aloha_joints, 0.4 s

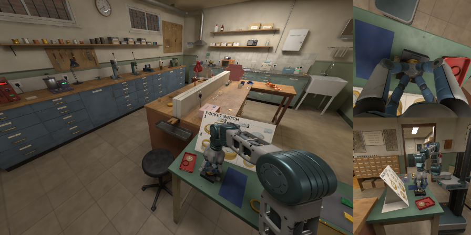R joints -16 -33 14 102 0 64 -17, 462 328 68, 0 0 -100, 41 91 0, 27, tips 0 -23 156, 25 0 155, 0 23 156, -22 0 156. Torso joints 543. Base. Camera 10 219 658, 67 53 -52, 62 -78 0
[-0.286, -0.575, 0.242, 1.777, 0.006, 1.125, -0.289, 0.17, 0.000, -0.023, 0.156, 0.025, 0.000, 0.155, 0.000, 0.023, 0.156, -0.022, 0.000, 0.156, 0.543, 0.000, 0.000, 0.000]

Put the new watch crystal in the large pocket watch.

[-0.284, -0.578, 0.256, 1.787, 0.006, 1.102, -0.311, 0.08, 0.000, -0.019, 0.154, 0.018, 0.000, 0.152, 0.000, 0.014, 0.152, -0.013, 0.000, 0.152, 0.543, 0.000, 0.000, 0.000]
